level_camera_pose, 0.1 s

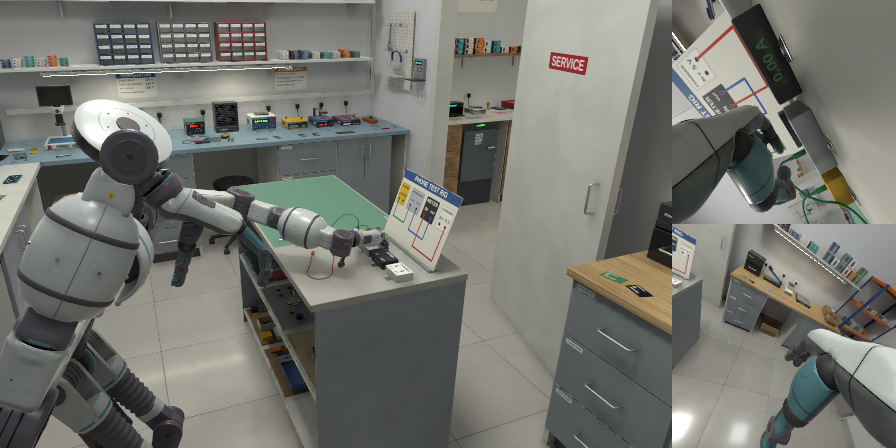R -200 423 802, 0 100 0, 99 0 12, 119, tips 21 -14 152, 30 130 154, 6 130 155. L 133 845 1990, -3 10 99, -100 -3 -2, 12, tips 24 -35 134, 26 -81 135, 9 -55 93. Base. Camera 1825, 0 38 93, 100 0 0
R450606450500600500599500512119t500500500i500500500m500500500 L533711747497510599400497498012t500500500i500500500m500500500 B500500500

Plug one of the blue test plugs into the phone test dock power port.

L523708748498523597400497499012t500500499
